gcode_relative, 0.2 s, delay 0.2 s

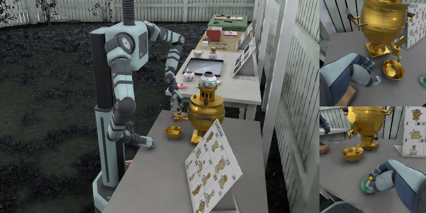R 208 -159 709, 0 74 -67, 100 0 0, 4, tips 13 28 104, 13 51 105, 5 37 59, -8 34 53. L 293 100 821, -18 -73 -66, -96 0 26, 23, tips 12 -21 104, 17 -57 106, 3 -57 105, -10 -58 102. Base. Camera 627 -1477 1611, -24 87 -44, 96 26 0

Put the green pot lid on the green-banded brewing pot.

T1 G91 G1 X-0.7 Y0.3 Z8.6 A0.0 B0.0 C0.0 S0.0
T1 M100 (middle) 0.0 0.1 -1.6
T1 M100 (ring) 0.0 0.0 -1.7
T2 G91 G1 X0.0 Y0.0 Z0.0 A0.0 B0.0 C0.0 S23.1
